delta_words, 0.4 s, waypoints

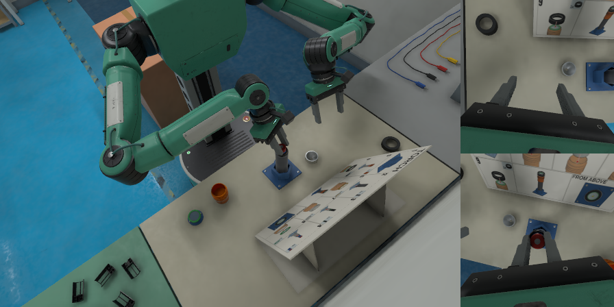R 44 707 462, 33 92 -21, -55 1 -83, 25. L 208 748 598, 18 91 -38, -91 0 -42, 73. Base. Camera 868, -13 84 53, 99 15 0

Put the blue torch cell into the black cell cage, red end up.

R down 2 tipaway 0 close 8 L right 0 cw 1 B500500500
